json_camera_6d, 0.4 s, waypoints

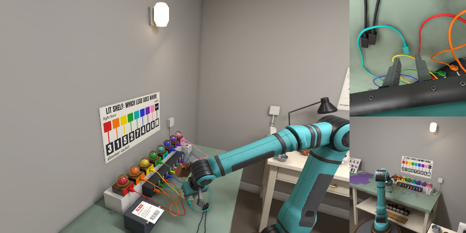R 75 389 874, -16 74 66, -94 9 -34, 30. Camera 681, 1 -96 -29
{"arm": {"position": [0.075, 0.389, 0.874], "rotation": [0.307, 0.670, -0.676, -0.938, 0.091, -0.336], "gripper": 0.030}}

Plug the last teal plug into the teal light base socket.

{"arm": {"position": [0.074, 0.405, 0.887], "rotation": [0.308, 0.669, -0.677, -0.937, 0.091, -0.337], "gripper": 0.027}}
